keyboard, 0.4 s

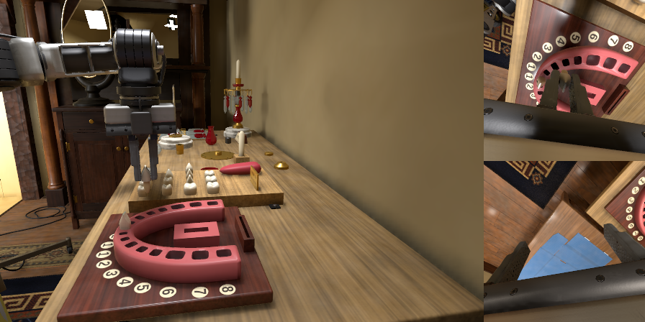R -328 10 202, 0 100 0, 46 0 89, 110. L -170 165 522, 0 100 0, 95 0 30, 16. Base. Camera 298, 0 26 97, 100 -1 0

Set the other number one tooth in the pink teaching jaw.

L> a17 f2 s68 q1 x16
